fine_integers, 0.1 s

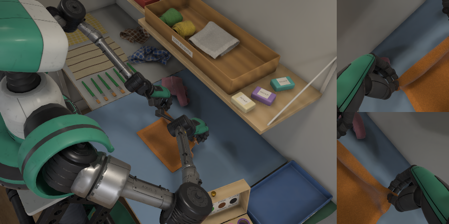R 488 -84 88, 4 0 -100, 96 29 4, 2, tips 14 42 122, 21 58 125, 4 59 126, -13 53 122, -28 55 110. L 481 112 82, 3 0 -100, -100 9 -3, 0, tips 17 -43 122, 20 -58 125, 4 -57 124, -12 -54 122, -27 -56 109. Base. Camera -26 -653 1092, 38 55 -75, 83 -56 1
48808,-8352,8848,18541,24958,417,187,1437,4189,12248,2064,5827,12520,380,5925,12579,-1275,5288,12192,-2758,5501,10959,48070,11186,8190,-20998,23060,-284,0,1665,-4338,12195,2042,-5830,12497,417,-5727,12445,-1224,-5394,12195,-2707,-5587,10884,0,0,0

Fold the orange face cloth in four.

47335,-8580,8924,18070,24550,1112,0,1710,5314,11843,2039,5022,12245,473,5417,12357,-1276,5287,12194,-2771,5585,10960,46318,10905,8265,-20608,22630,-1034,0,1696,-5251,11835,2059,-5068,12281,425,-5604,12333,-1225,-5390,12197,-2702,-5584,10885,-6,-1,0
